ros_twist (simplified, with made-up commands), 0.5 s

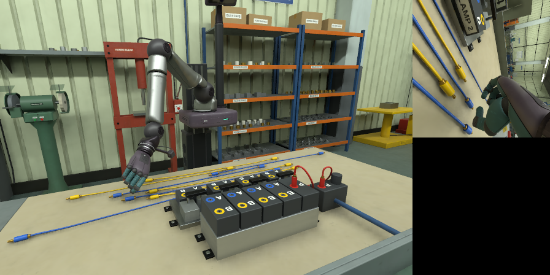R 466 -442 857, 0 -61 -79, 100 0 0, 10, tips 18 29 106, 17 65 108, 7 43 74, -9 40 66, -22 39 60. Base. Camera 1193 -436 1212, -90 35 -25, 37 93 -3

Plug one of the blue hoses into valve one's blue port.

twist: {linear: {x: -0.002, y: 0.001, z: -0.065}, angular: {x: 0.00, y: 0.00, z: 0.00}}
gripper: {position: 0.010}
thumb: {thumb_x: 0.000, thumb_y: 0.000, thumb_z: 0.000}
index: {index_x: 0.000, index_y: 0.000, index_z: 0.000}
middle: {middle_x: 0.000, middle_y: 0.000, middle_z: 0.000}
ring: {ring_x: 0.000, ring_y: 0.000, ring_z: 0.000}
little: {little_x: 0.000, little_y: 0.000, little_z: 0.000}
cmd_vel: {linear: {x: 0.000, y: 0.000}, angular: {z: 0.000}}
